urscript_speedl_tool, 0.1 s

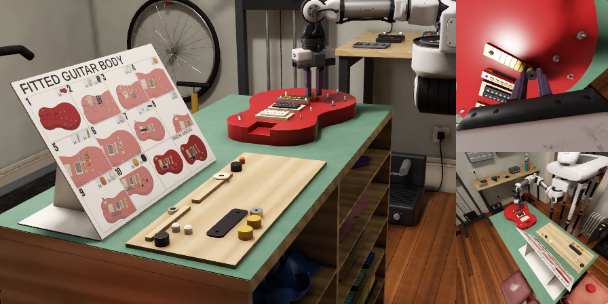R 222 384 1609, 0 100 0, 96 0 27, 20. Base. Camera 1335, -2 32 95, 100 5 0

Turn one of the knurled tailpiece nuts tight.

speedl(in_tool([0.000, 0.000, 0.000, -0.02, -0.03, 2.01]), a=5)
rq_move(231)
set_base([0.000, 0.000, 0.00])
